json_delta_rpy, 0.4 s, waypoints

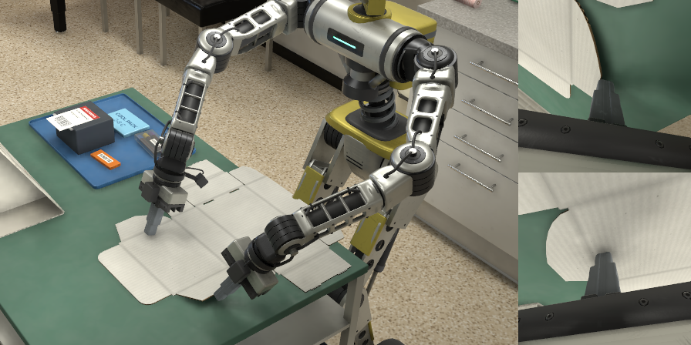R 633 -37 17, 36 -1 -93, 0 100 -1, 0. L 636 230 23, 37 -43 -83, -1 89 -46, 0. Base. Camera 1344 1138 1093, -55 -63 -56, -77 63 4

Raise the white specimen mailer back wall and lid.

{"right": {"position": {"x": -1.1, "y": 1.8, "z": -7.8}, "rotation": {"roll": 0.3, "pitch": 0.3, "yaw": 0.1}}, "left": {"position": {"x": 1.1, "y": -9.7, "z": 4.0}, "rotation": {"roll": -17.4, "pitch": -0.5, "yaw": -0.4}}}
